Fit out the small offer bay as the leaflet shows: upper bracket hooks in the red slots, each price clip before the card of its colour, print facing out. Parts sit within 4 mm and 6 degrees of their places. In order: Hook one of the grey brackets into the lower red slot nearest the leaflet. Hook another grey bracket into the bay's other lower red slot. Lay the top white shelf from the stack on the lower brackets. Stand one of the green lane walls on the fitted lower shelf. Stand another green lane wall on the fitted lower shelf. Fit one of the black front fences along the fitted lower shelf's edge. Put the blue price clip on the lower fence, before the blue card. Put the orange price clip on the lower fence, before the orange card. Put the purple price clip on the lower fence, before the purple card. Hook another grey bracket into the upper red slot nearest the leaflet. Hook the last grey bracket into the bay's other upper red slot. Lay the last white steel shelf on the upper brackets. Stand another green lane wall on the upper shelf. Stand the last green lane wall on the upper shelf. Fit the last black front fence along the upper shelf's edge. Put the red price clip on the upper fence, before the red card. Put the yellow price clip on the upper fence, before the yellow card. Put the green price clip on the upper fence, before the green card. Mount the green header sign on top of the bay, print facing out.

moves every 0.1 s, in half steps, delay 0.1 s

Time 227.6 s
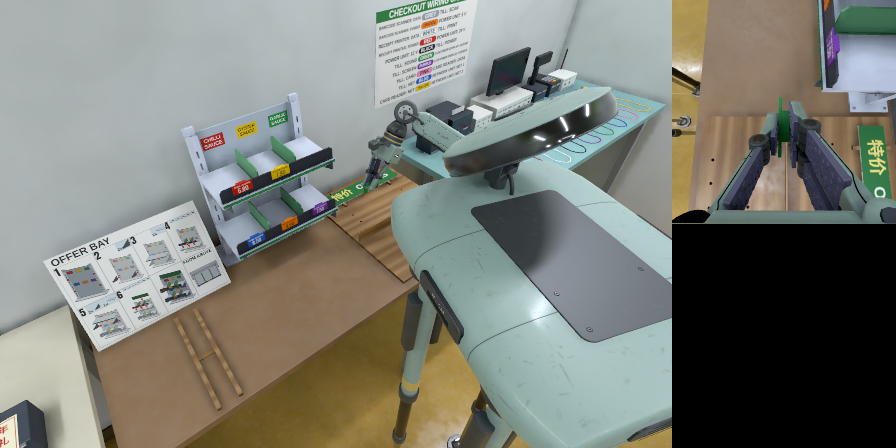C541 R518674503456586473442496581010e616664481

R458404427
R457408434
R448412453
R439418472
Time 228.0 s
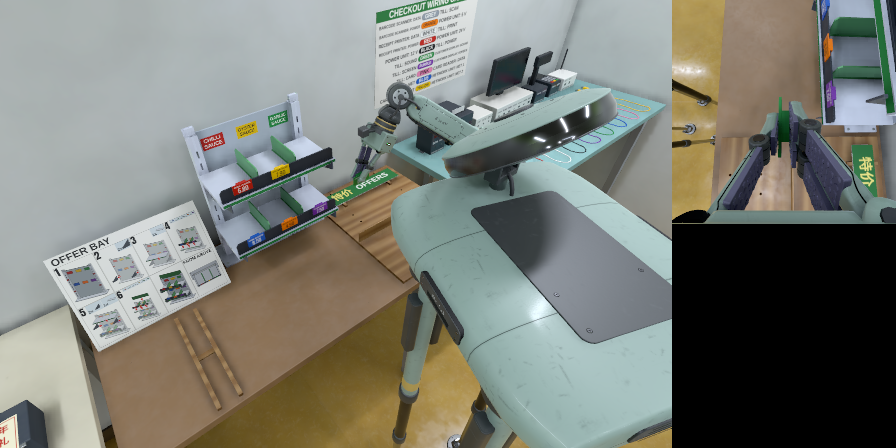C541 R509654489456586475442494581010e611651481

R428426500
R421436526497500500500
R411442549496500499500
R407450562496500499500
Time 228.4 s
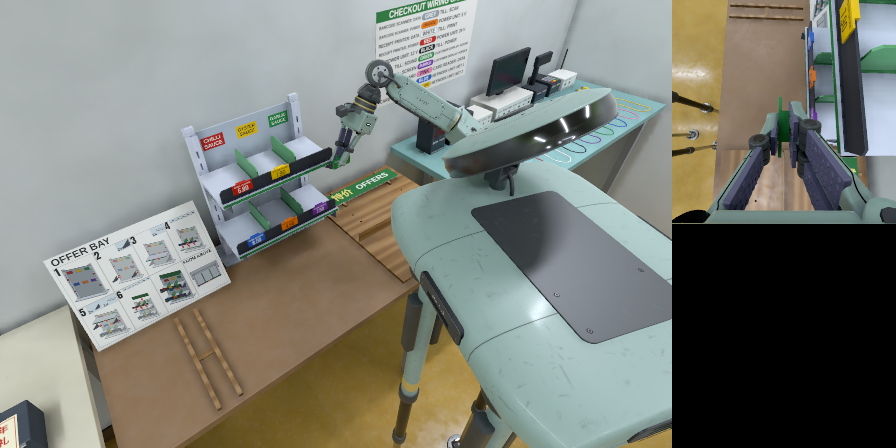C541 R494639490456586472442496581010e596638485

R411460566497502500500
R425476556497502500500
R452504538
R478526518
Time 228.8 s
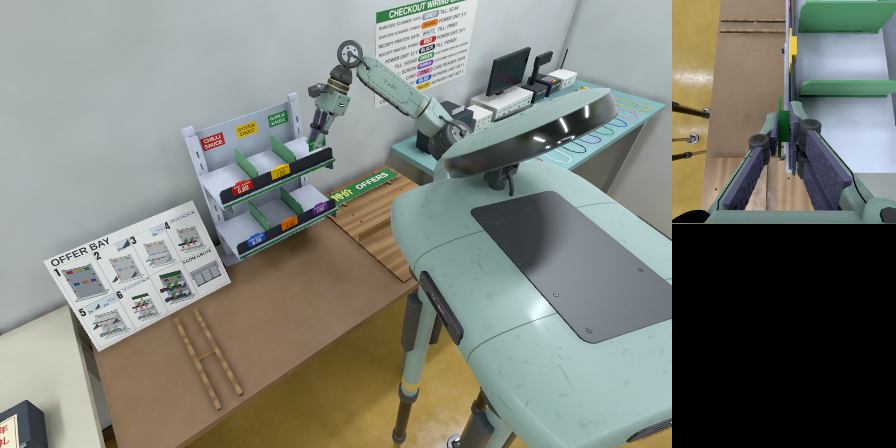C541 R478632501457585469442500581010e573631488

R496526510
hold
hold
hold
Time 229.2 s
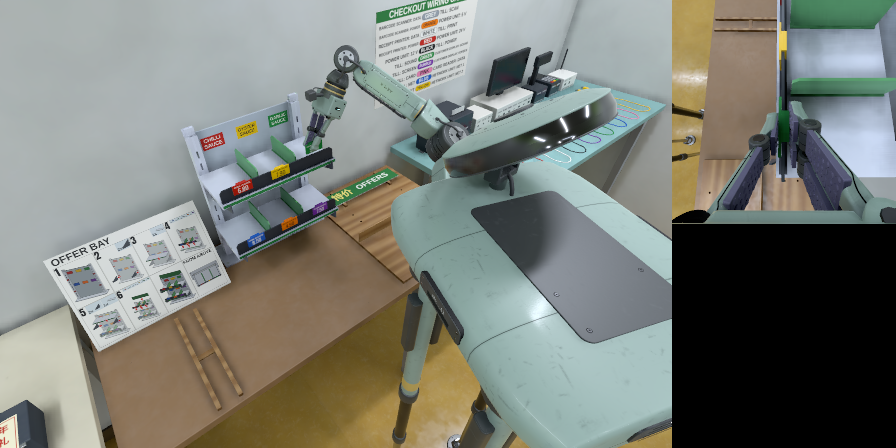C541 R476635503457585470442499581010e571633489

R500502500
R501508499
R503510497
R504510498
R501508499
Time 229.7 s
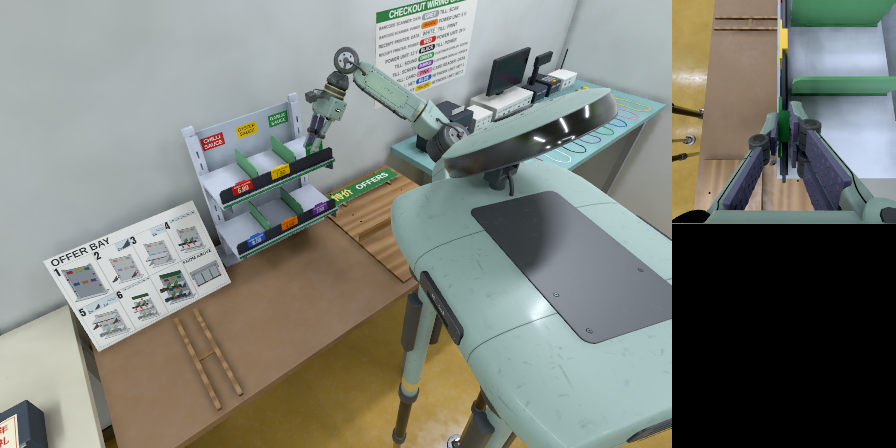C541 R477637502457585470442499581010e572634490

R500510500
R499510501
R500512503e506502500
R499512501e506502500
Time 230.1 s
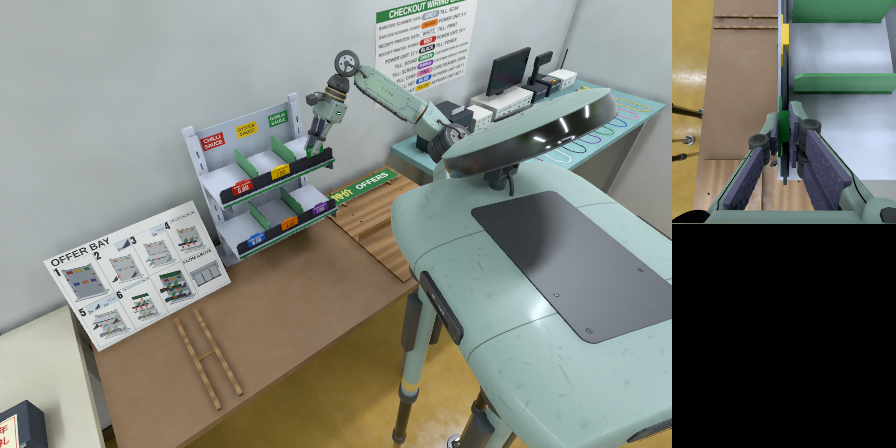C541 R477639502457585470442499581010e573635490

R500512500501498501500e507504501
R500512500
R501512501
R500512500
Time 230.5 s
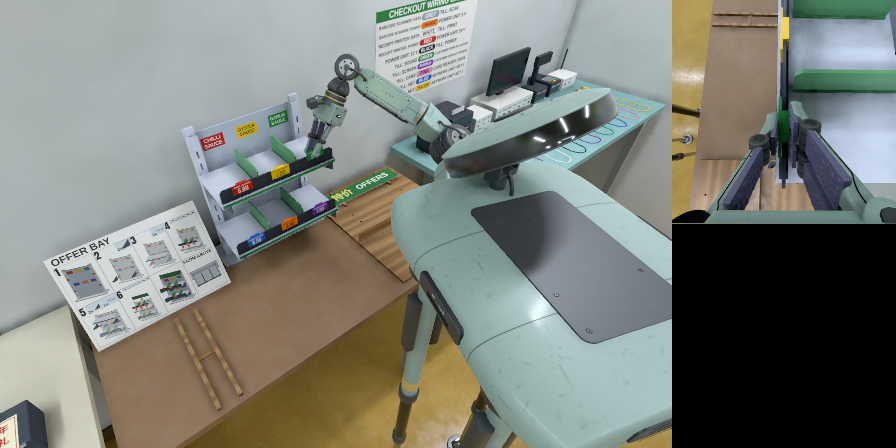C541 R477641502457585470441498581010e575636490

R500512500
R500512500
R499512501
R499510501
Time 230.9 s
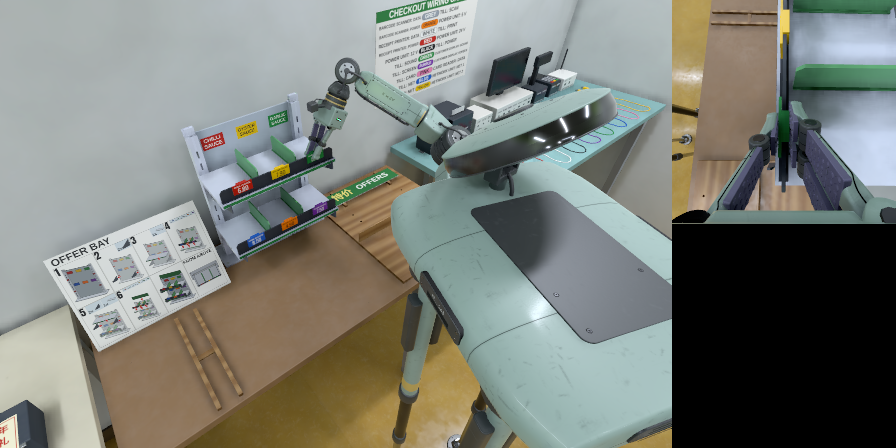C541 R477643502456585470441498581010e575637491

R500506500
hold
hold
R500502500499500499517
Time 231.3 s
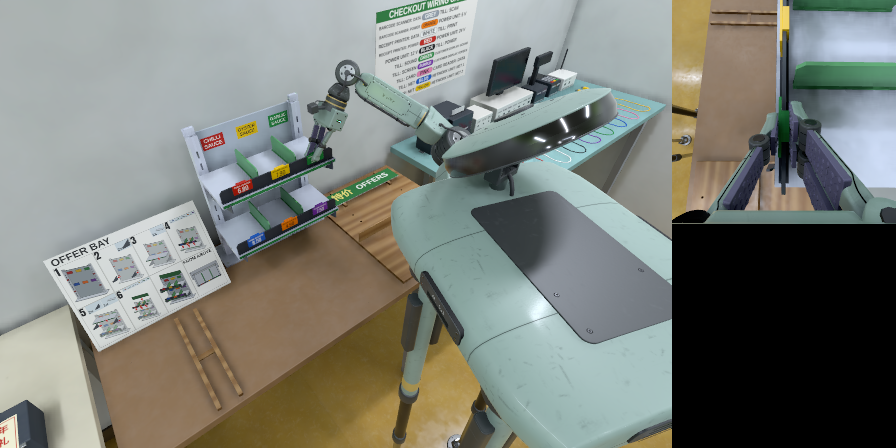C541 R477644502456585470441498581010e576638491

hold
R500500500
R500492500
R500464500
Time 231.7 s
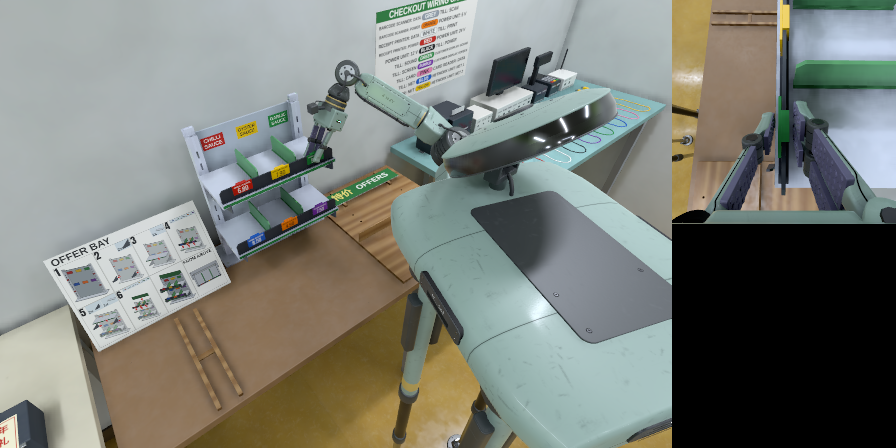C541 R477645503457585470441499581024e576638491

R503440494501500499540
R519440466501502499540
R542458435503504497540
R562484413503504497540
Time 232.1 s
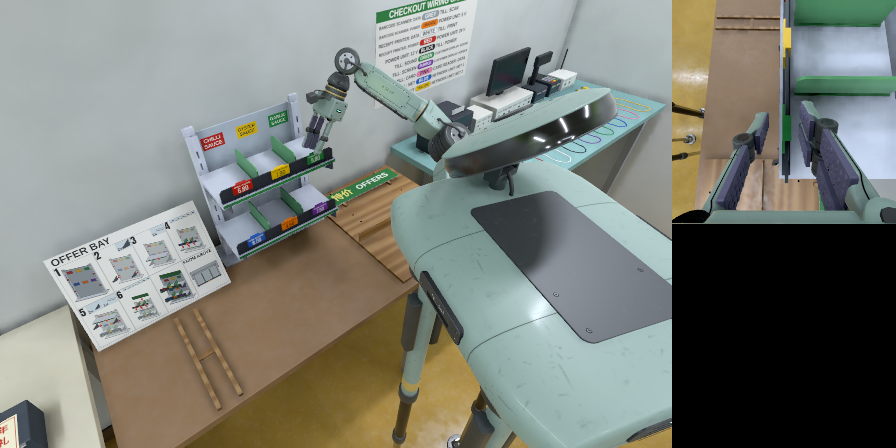C541 R478635500457585470442499581037e574633489

R570504401504504496540
R572532408507502490534e586498470
R564550429508502485500
R550558456509500484500
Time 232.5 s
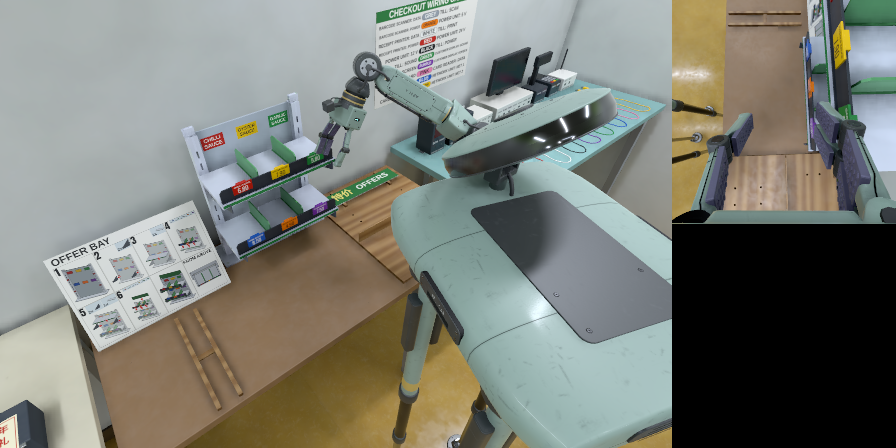C541 R491636482459588475444497583072e591631483

R537556477508498485500
R521538492505498491500
hold
hold
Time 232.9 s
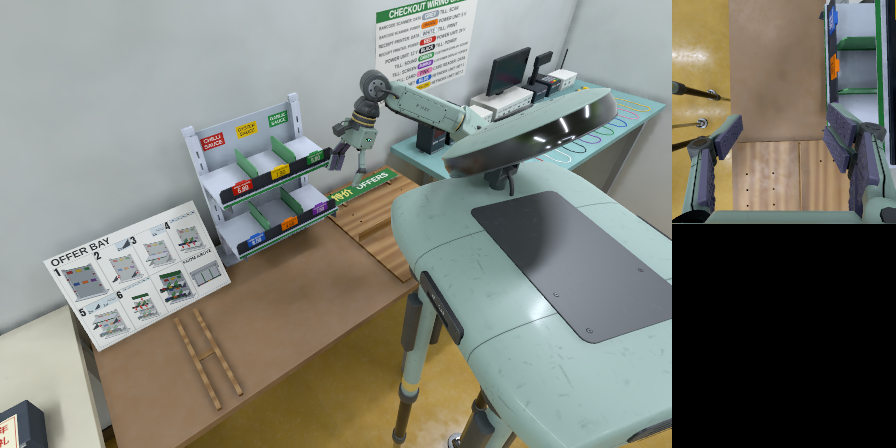C541 R499646475467592481444497583088e599632481

R500500500
hold
B504495500
B510487500
B517478500
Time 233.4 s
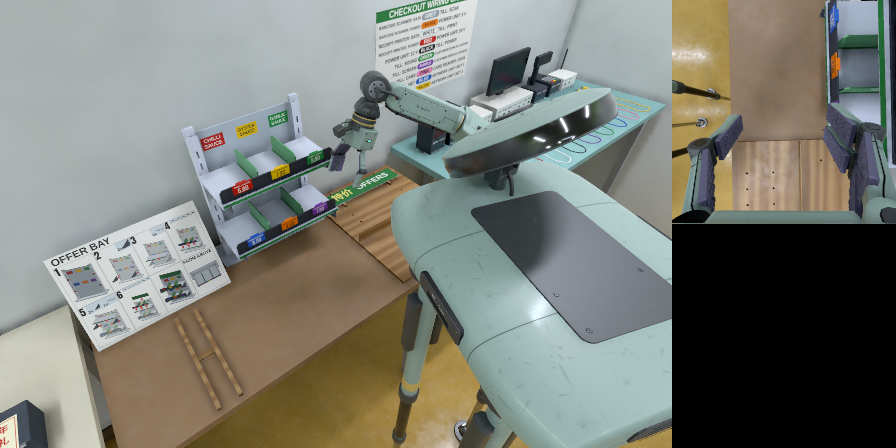C541 R499646476468593481444497583088e599632481

B524470499
R501500501 B528464499
B530462499
B529462499
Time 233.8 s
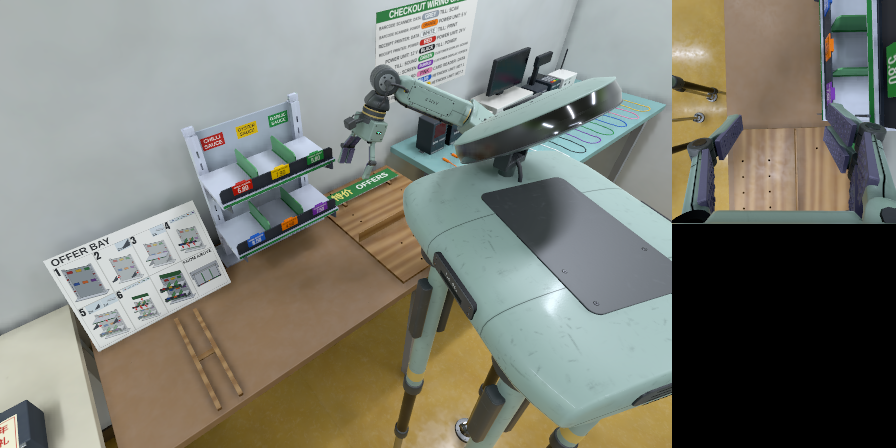C541 R508646487468593481444498583088e607632492

B527466499
B523471500
B516480500
B508489500
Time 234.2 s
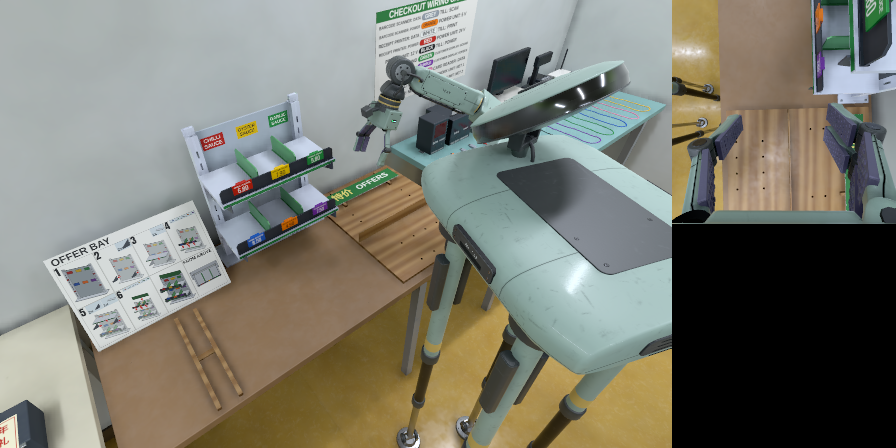C541 R519646503467592481444498583088e619632507

hold
hold
hold
hold
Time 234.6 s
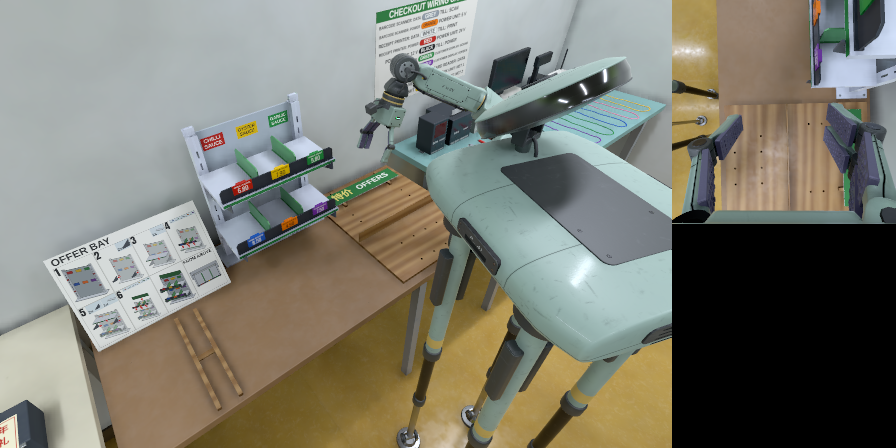C541 R521646505467592481444498583088e621632510

hold
R500520524501500499500
R501542550503500497500
R501566576501500496500
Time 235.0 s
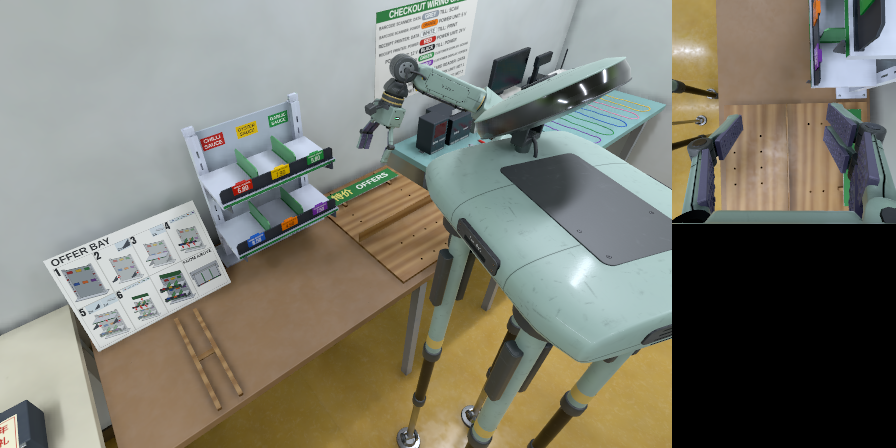C541 R521647506468593481444497583088e620633510

R499578591503500494500
R500582596504498493500
R500584599505498494500
R501584600505500494500
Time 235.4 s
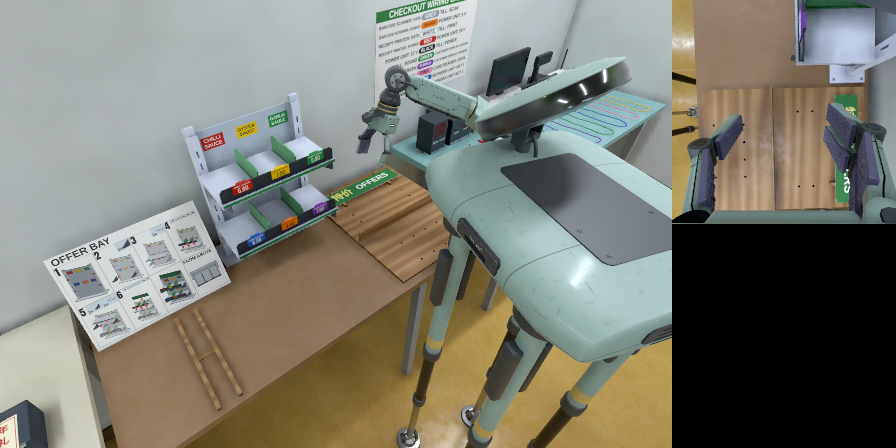C541 R521662524472594482443499582088e619641515

R503586602505500494500
R501586600507500493500
R500586599507500493500
R500584599505500494500
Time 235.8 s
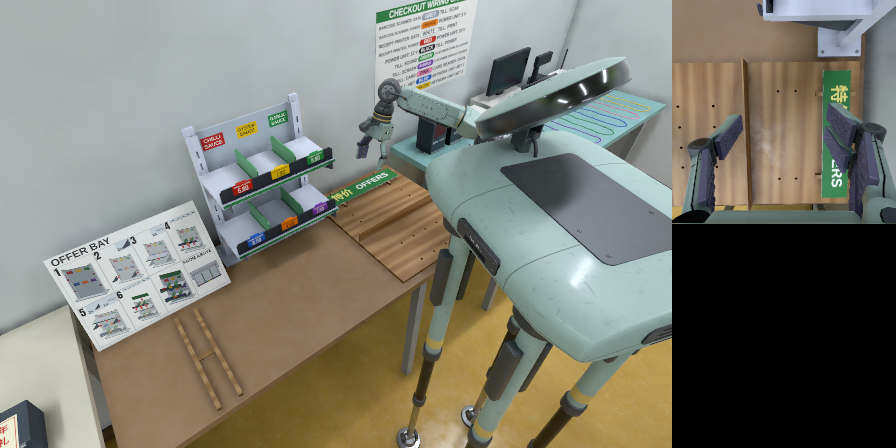C541 R522680544476596484443499582088e615649520

R500586602505498494500
R500586602505498494500
R500584599507500493500
R500582599507500493500
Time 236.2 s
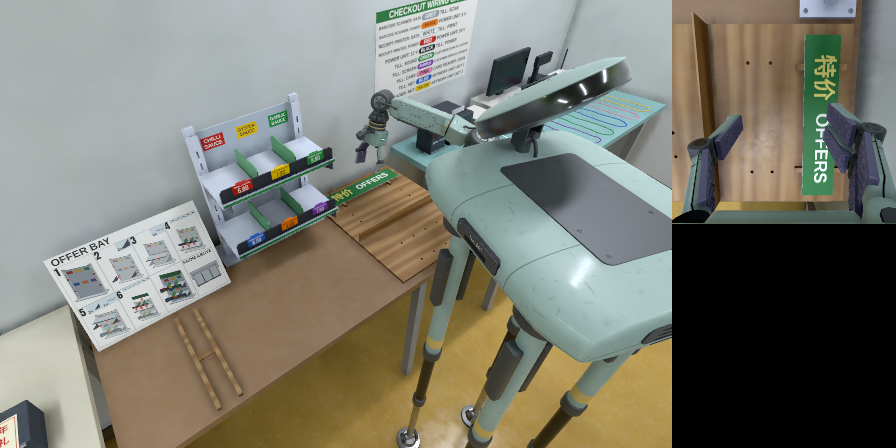C541 R522697565481597486442500581088e607657524

R500580596505500494500
R500566581507500495500
R500548557505500497500
R499522531
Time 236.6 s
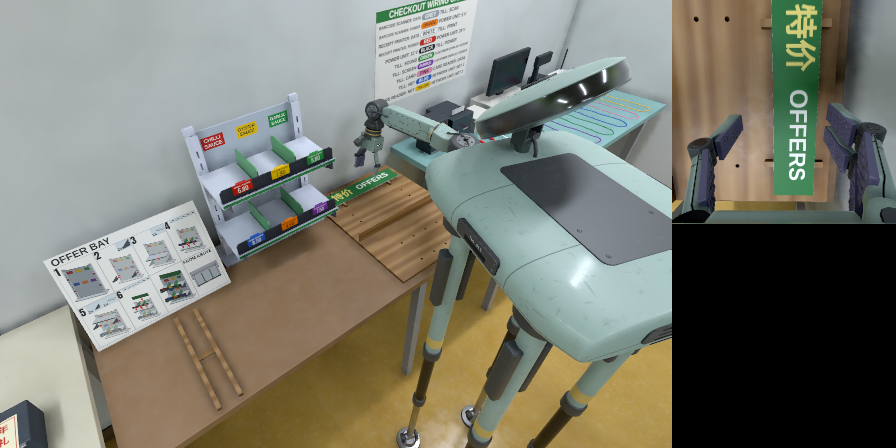C541 R522713583485598488442501581088e595664528

R499508513
hold
hold
R497522497508500491500
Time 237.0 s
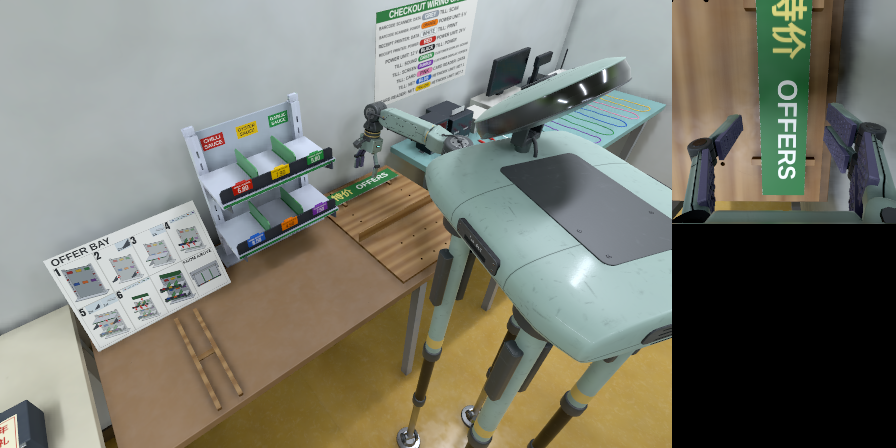C541 R522717587486598489441500581088e592665528

R491546495515500481497
R487560494516500479500
R491558495513500482500
R497554497
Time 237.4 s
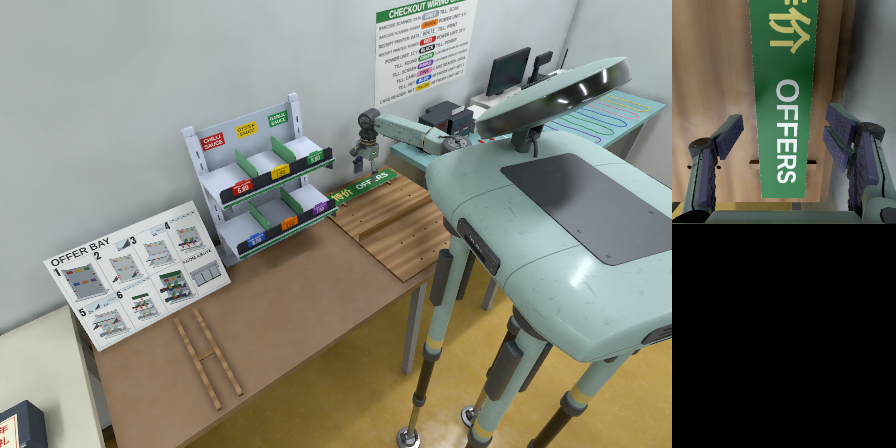C541 R520724586496600497442500581085e590666528

R499544499504500496500
R499526501
hold
hold
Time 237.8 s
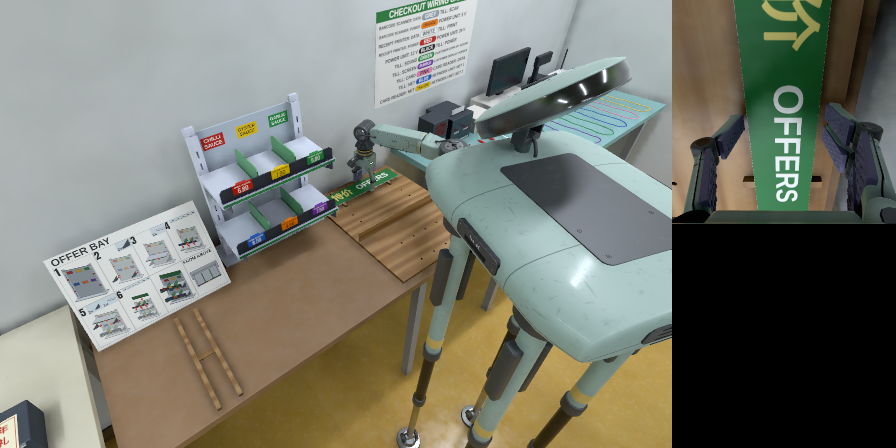C541 R520733586500600501442500581085e589669529

R500498500500500500479
hold
R500500500
hold
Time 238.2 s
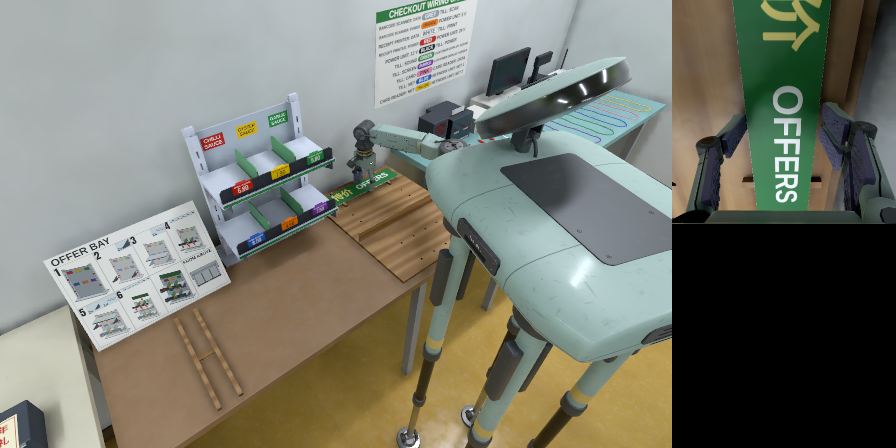C541 R520733586500600501442500581076e589669529

hold
hold
hold
hold
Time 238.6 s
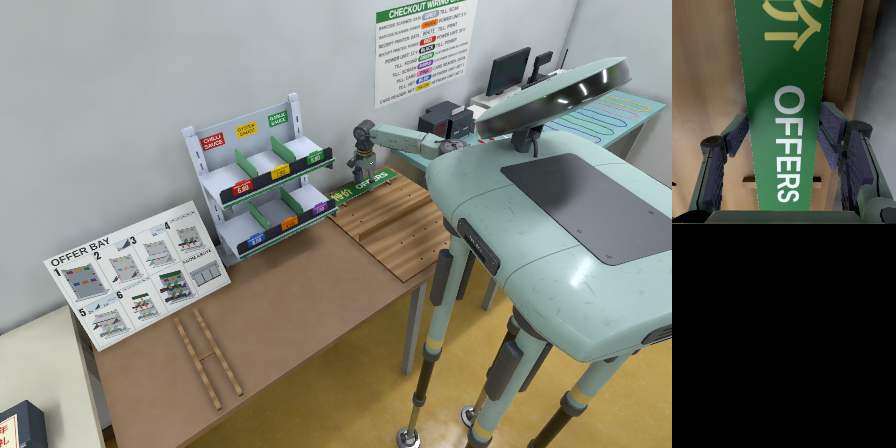C541 R520733586500600501442500581074e589669529

R500476500501500501500
R501446499503500503500
R500412497512500508500
R498394493519500515500
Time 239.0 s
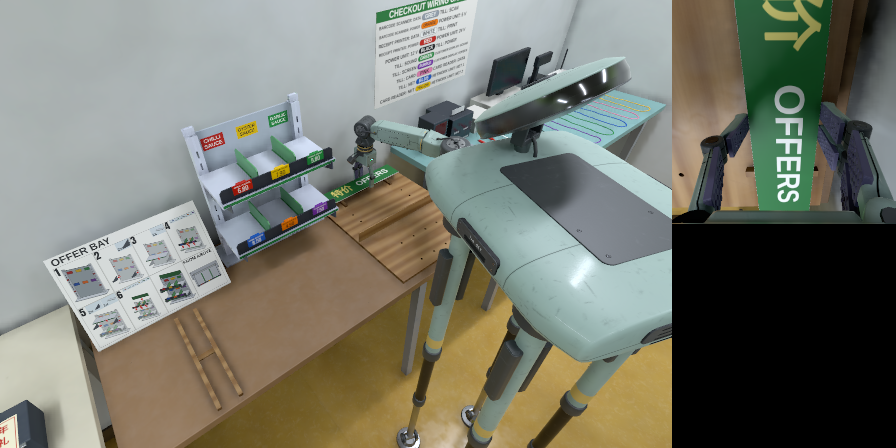C541 R520726586499600502442498581074e590666528

R498378493528500520500
R497368492531500522500
R495360490534500525500
R497362489535500526500
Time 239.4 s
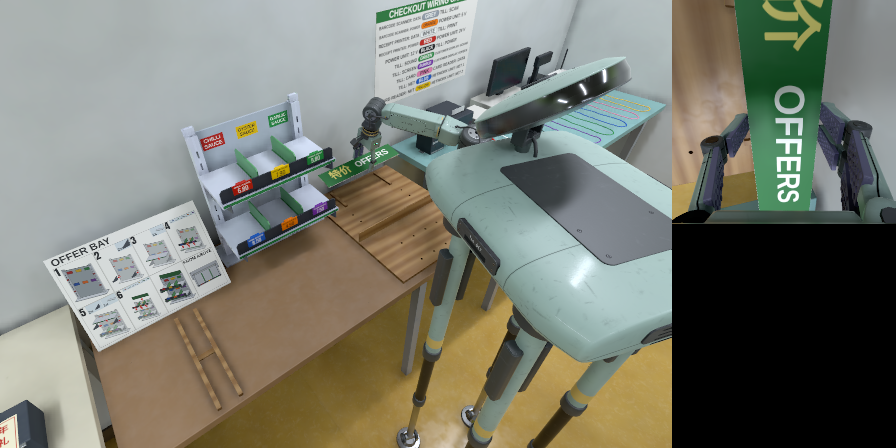C541 R519700584485596523444473578074e603654525

R498362490535500526500
R497362492537500528500
R497360492538500529500
R498360490541502529500
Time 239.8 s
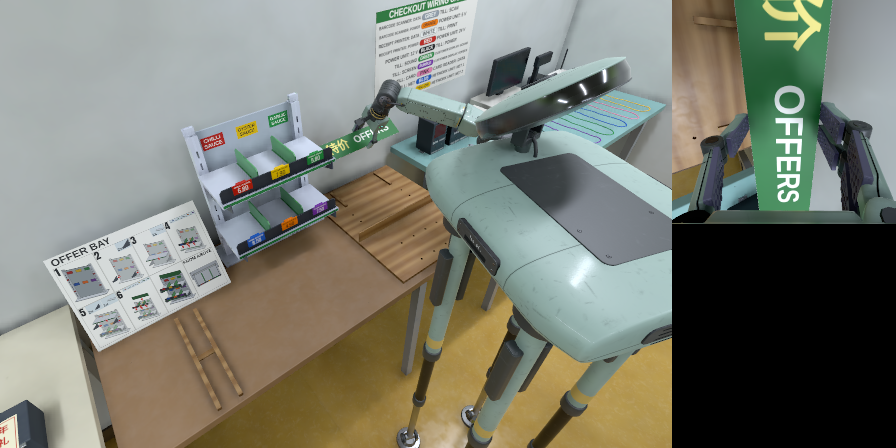C541 R518672582468582547452443567074e616644518

R498356490541500529500
R497356489543500530500
R495358490541500532500
R497360489541500532500
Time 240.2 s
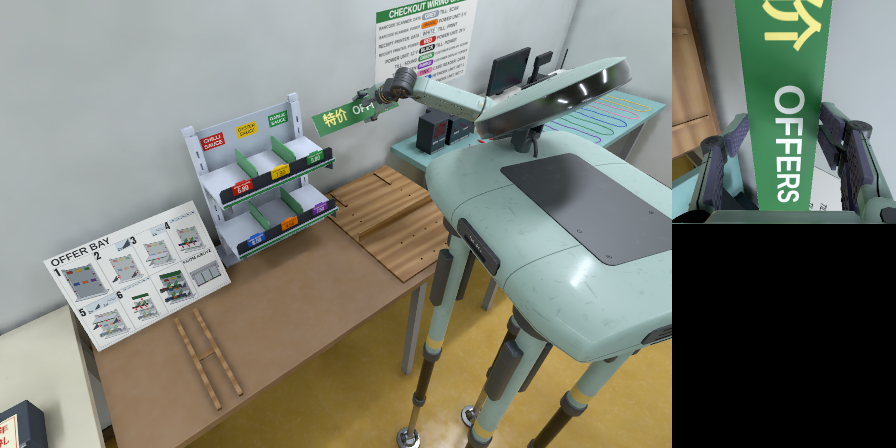C541 R518643580454557568467418547074e626638510

R497360489543498530500e523502486
R495362488543498530500
R485378484540498528500
R470394476535498524500e481512518
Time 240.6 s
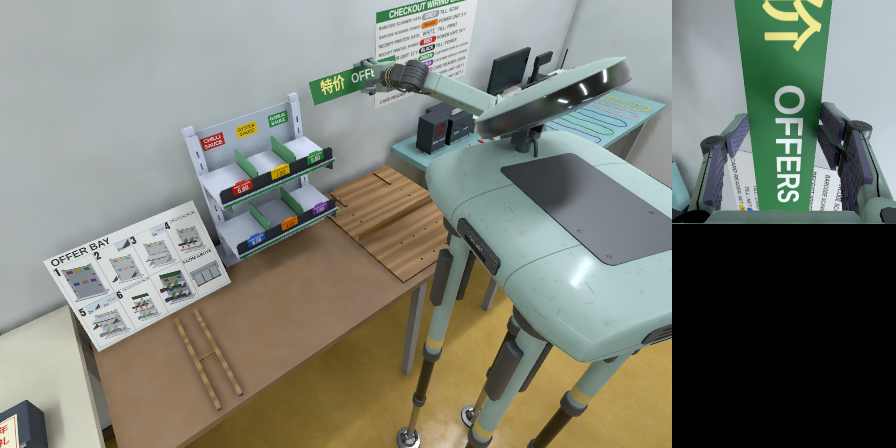C541 R517614577444524579486403520074e630637507

R449414465528500520500e458516535
R434438457521500516500e444504536
R411460444515500511500e425490535
R396480436e406490539
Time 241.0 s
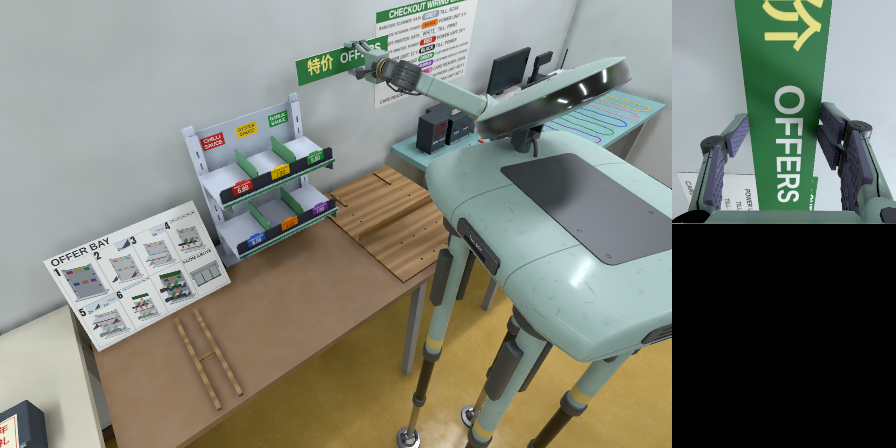C541 R506598570442502581499400502074e624638511

R386494432e387492539
R382498431e376494534
R378498426e375482519
R381498428e369492514
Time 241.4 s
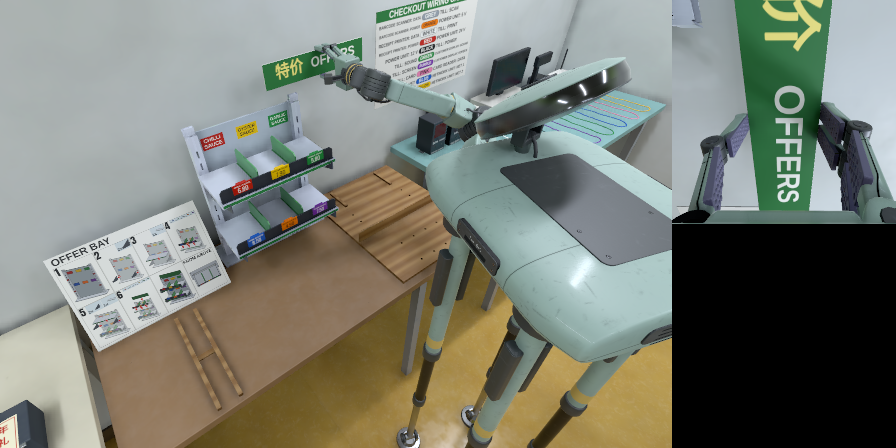C541 R483596556442501581500400501074e602636519

R383500427e371490503
R380502427e375482487
R378498426e380472472
R383498427501500501500e370496472
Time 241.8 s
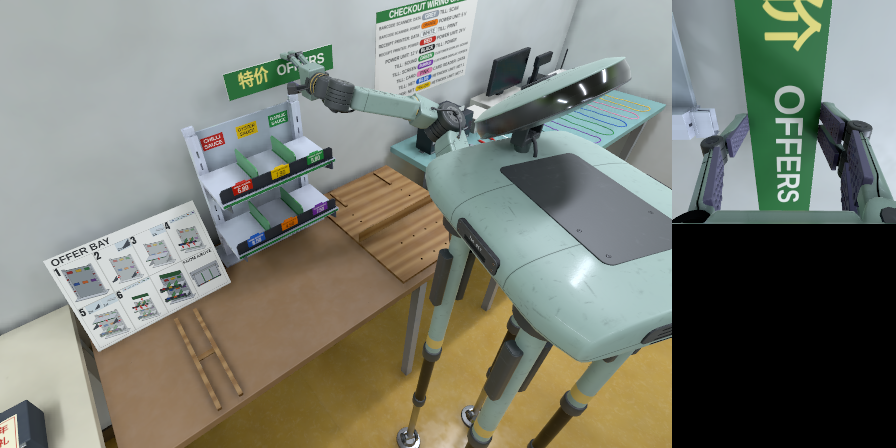C541 R459596541442501582500400501074e575633519

R383500427e368504465
R387506434e383502457
R418514451e422500465
R449526467
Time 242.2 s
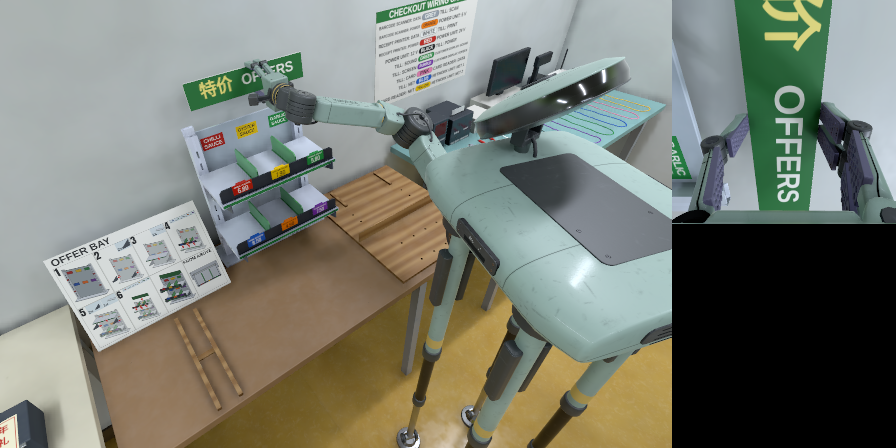C541 R435596527442500582500400500074e550632511

R477540487
R490542496
R497530500
hold
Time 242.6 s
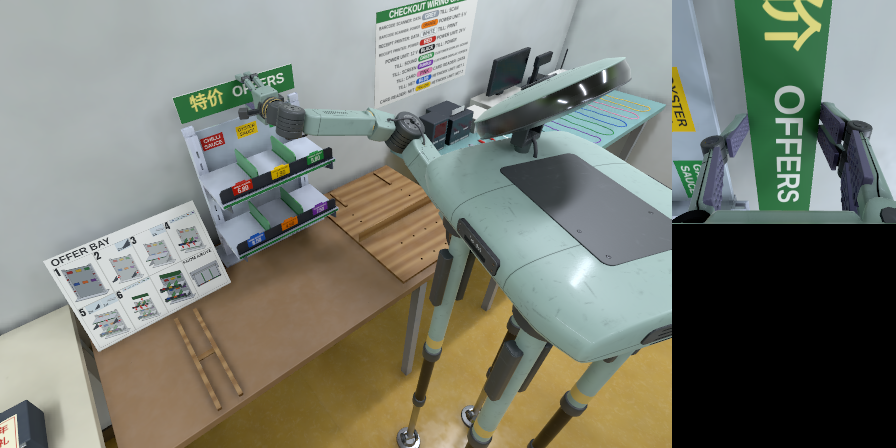C541 R431604524442500581500400500074e543634509

hold
hold
R500502500
R503506500
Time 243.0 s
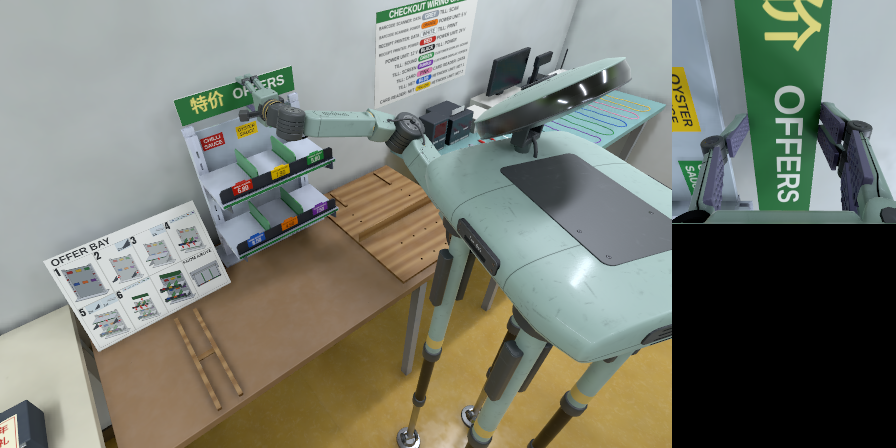C541 R431604524442500581500400500074e544634510

R506510500497498500500
R504510501
R501512501
R500512500
